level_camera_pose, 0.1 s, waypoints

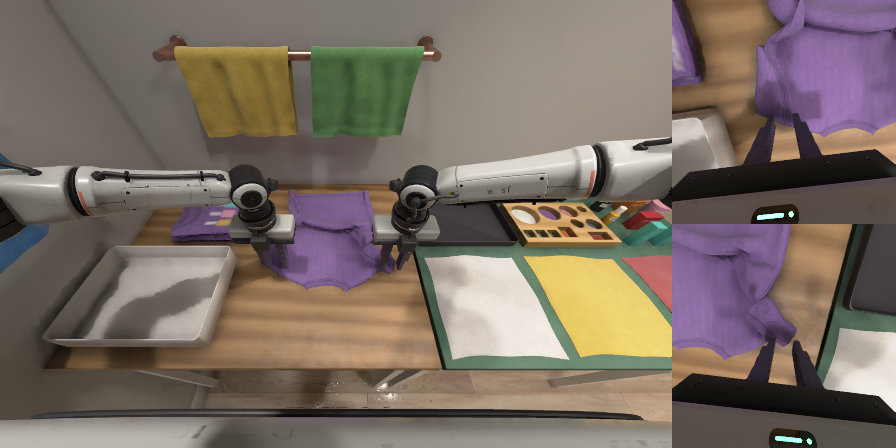R 144 517 299, 0 100 0, 100 0 0, 31. L -155 519 304, 0 100 0, 100 0 0, 33. Base. Head 0 50. Camera 1337, 0 77 64, 100 0 0
R536629325500600500600500500031 L461630326500600500600500500033 B500500500 E500500

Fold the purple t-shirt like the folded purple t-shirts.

R536633324500600501600500500031 L462633325500600501600500500033
